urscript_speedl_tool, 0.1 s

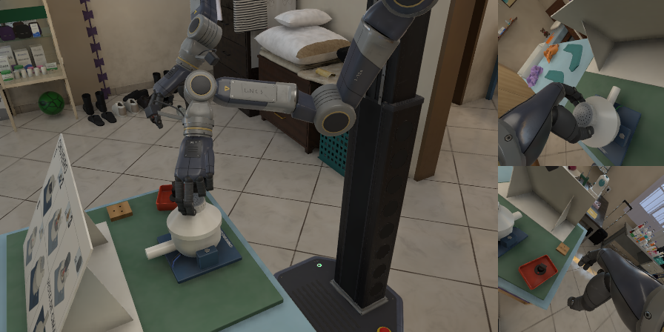R -214 451 999, -1 100 0, -88 -1 -48, 68, tips 15 5 124, 24 88 126, 7 88 126, -10 40 66, -22 39 59. L -139 512 710, 0 100 1, 10 -1 100, 48, tips 17 -13 125, 24 -76 126, 6 -77 126, -10 -43 56, -22 -41 51. Base. Camera 666, -2 52 86, 100 3 0

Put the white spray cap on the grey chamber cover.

speedl(in_tool([0.000, 0.000, 0.000, 0.00, 0.00, 0.00]), a=5) # right
rq_move(73) # right
set_thumb([0.000, 0.000, 0.000]) # right
set_index([0.000, 0.000, 0.000]) # right
set_middle([0.000, 0.000, 0.000]) # right
set_ring([0.000, 0.000, 0.000]) # right
set_little([0.000, 0.000, 0.000]) # right
speedl(in_tool([0.002, 0.002, 0.001, -0.02, -0.03, 2.13]), a=5) # left
rq_move(167) # left
set_thumb([0.000, 0.000, 0.000]) # left
set_index([0.000, 0.000, 0.000]) # left
set_middle([0.000, 0.000, 0.000]) # left
set_ring([0.000, 0.000, 0.000]) # left
set_little([0.000, 0.000, 0.000]) # left
set_base([0.000, 0.000, 0.00])
